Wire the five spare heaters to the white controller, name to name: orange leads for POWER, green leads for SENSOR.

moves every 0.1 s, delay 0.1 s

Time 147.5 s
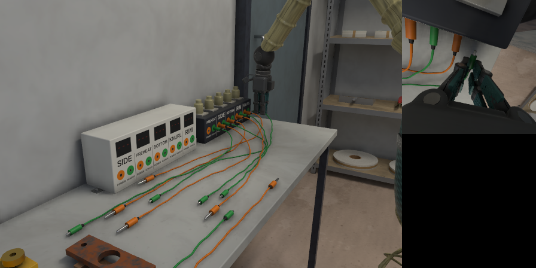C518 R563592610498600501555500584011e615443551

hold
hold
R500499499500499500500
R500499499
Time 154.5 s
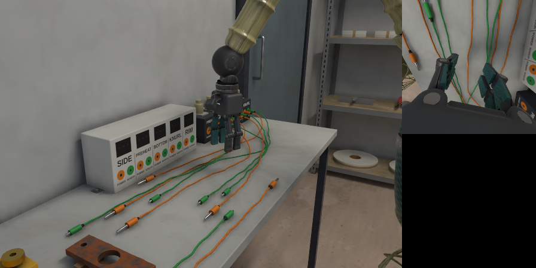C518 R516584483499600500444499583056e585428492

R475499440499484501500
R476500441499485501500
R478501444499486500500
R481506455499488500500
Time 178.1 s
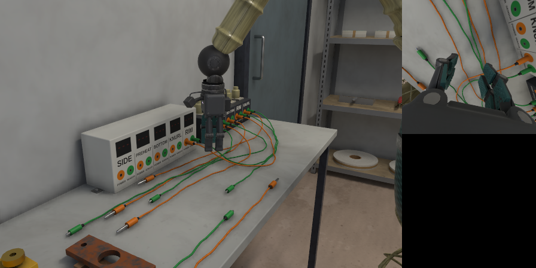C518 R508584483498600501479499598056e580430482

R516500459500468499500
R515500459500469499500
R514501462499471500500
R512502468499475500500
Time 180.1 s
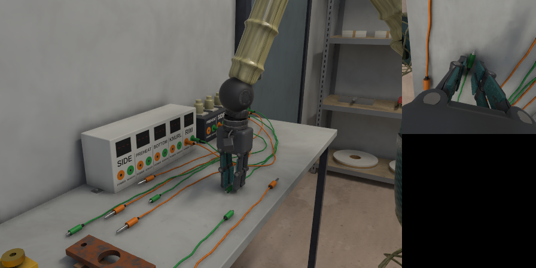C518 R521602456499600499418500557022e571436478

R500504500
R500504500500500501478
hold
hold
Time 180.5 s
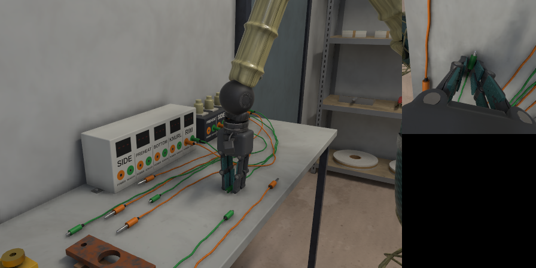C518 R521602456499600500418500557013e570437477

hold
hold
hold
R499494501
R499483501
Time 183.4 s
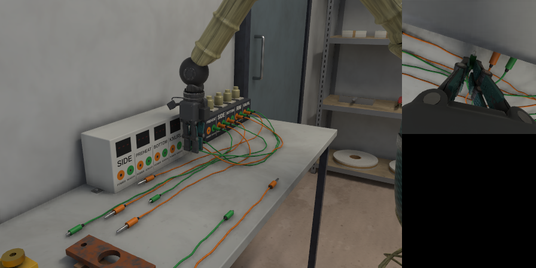C518 R493593501498600501554500584011e566441478

hold
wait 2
R499500501500500499500
R498500503
R497500503
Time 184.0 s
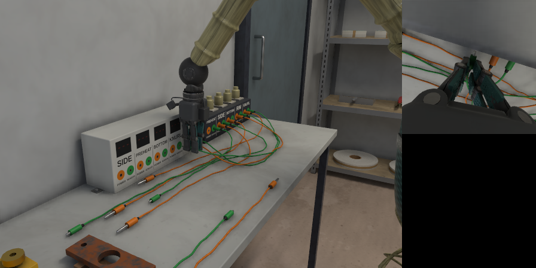C518 R493593502498600501554500584011e565442478

R496500503
R495500503
R495500503
R495500504
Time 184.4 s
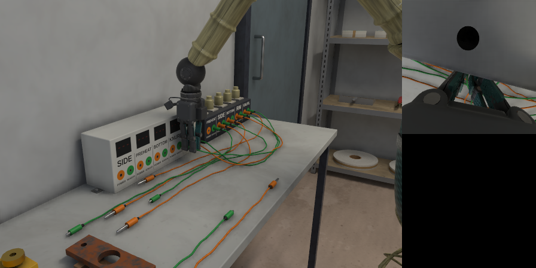C518 R491593503498600501554500584011e564443479

R496500504
R495500504
R494500504
R494500504
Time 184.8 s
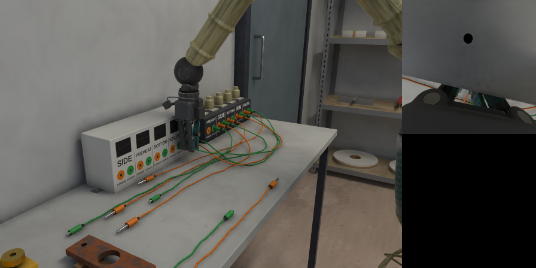C518 R490593504499600501554500584011e563443480

R493500505
R492500505
R491500506
R492500505
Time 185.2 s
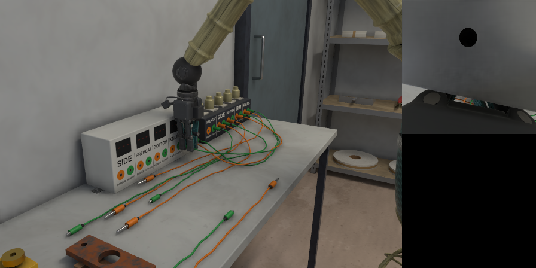C518 R489593504500600501554500584011e563444480

R493500505
R492501506
R491501507
R490501507
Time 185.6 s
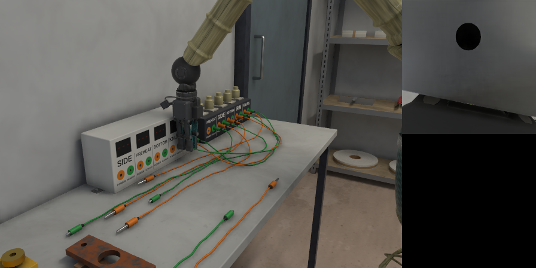C518 R489593505500600500554500584011e562445481

R499501501500500500500
R499501501500500500500
hold
hold
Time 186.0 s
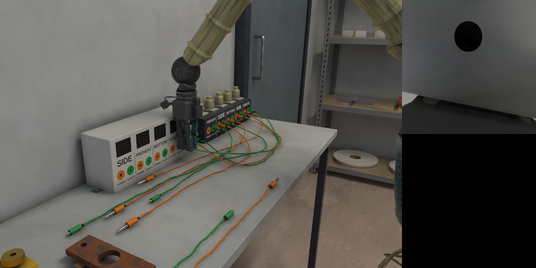C518 R489593505500600500554500584011e563444481

hold
hold
R500501500501500501500
hold
hold
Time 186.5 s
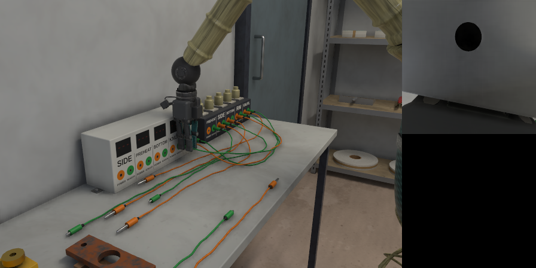C518 R489593505500600501554500584011e563444481

R501501500501500501500
hold
R500500500500500500513
hold
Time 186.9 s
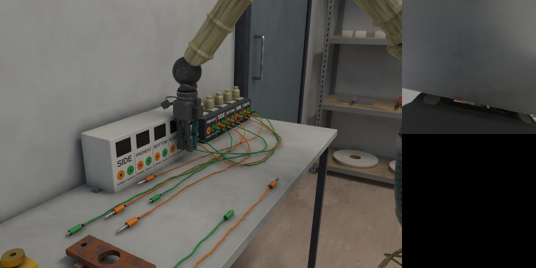C518 R489593505499600501554500584011e563444480

hold
R500499500
R500498500
R500497500
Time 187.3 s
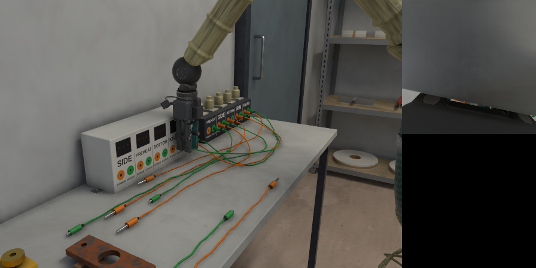C518 R489593505499600501554500584024e563444480

R503493498
R508486494
R510481491500499500504
R509481489501496500500
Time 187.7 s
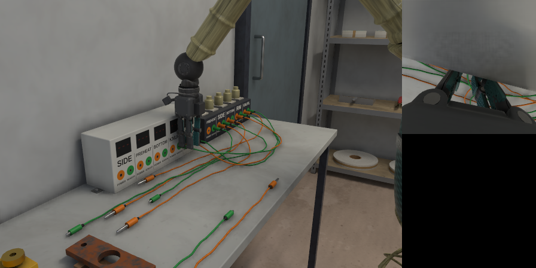C518 R491588503499600501554500584024e566441479

R503487487501491499500
R494494484502484498500
R487498481503477498500
R483500478503471498500
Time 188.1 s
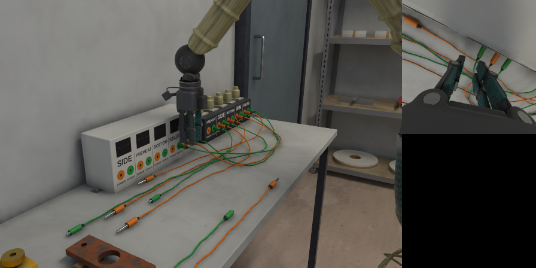C518 R491584497500600504538497593028e569437475

R482500476504468499500
R481500475504468499500
R481500474504468499500
R481500475504468500500
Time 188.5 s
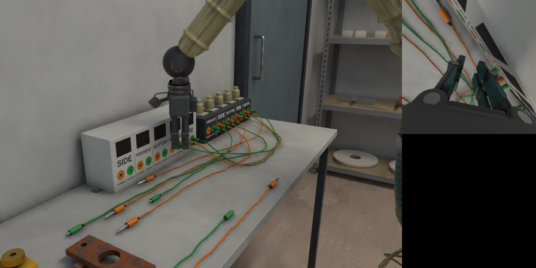C518 R483584487499600509491491599028e567440473

R481500476504468501500
R481500475504468502500
R482500476503469502500
R483501479503472502500
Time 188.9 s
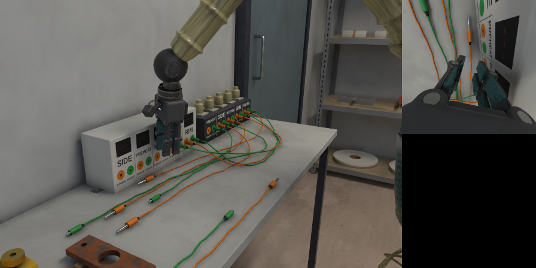C518 R475584475491599513446484582028e565442471

R486505485502478502500
R488510489501484502500
R490512495501490501500
R493514500
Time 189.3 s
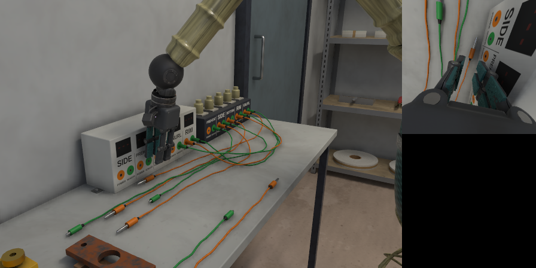C518 R469587469485598512424480562028e562444473

R495512502
R497508502
hold
R500501500
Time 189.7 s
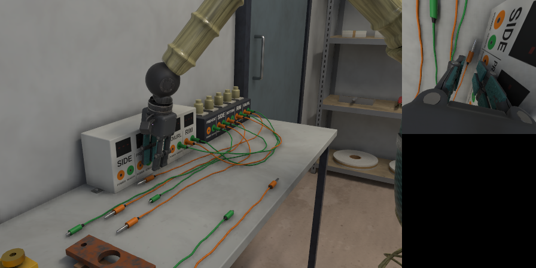C518 R467591470485598512423480560028e558448473

hold
hold
R500508502501501502490
R499516504503502504500
R499522503503502503500
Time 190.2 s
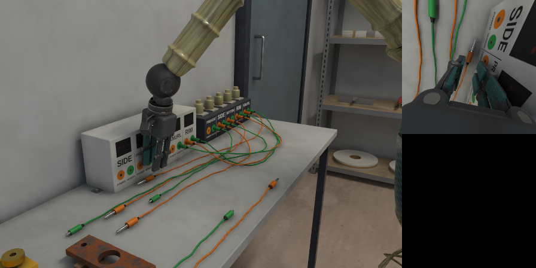C518 R467593470484598513423479561028e558449472

R499522501
R500517501501501501500
R500510501
R500504499
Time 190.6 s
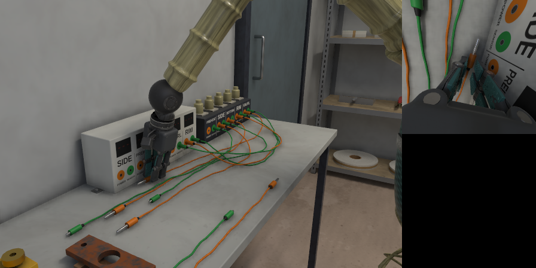C518 R467601471481597516425475562018e554453466

hold
R500504500500500500483
hold
hold
